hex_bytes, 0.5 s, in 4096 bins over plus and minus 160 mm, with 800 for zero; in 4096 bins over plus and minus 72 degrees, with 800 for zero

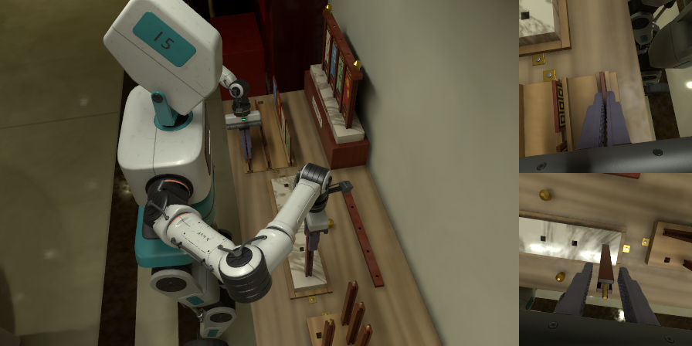R 85 1026 635, 0 100 0, 15 0 -99, 40. L -113 1223 1142, 6 90 -44, -99 0 -14, 5. Base. Camera 2029, -4 76 65, 100 6 0

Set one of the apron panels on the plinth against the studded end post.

80381855B800800800B0A9C47C65FF800800800FFF800800800
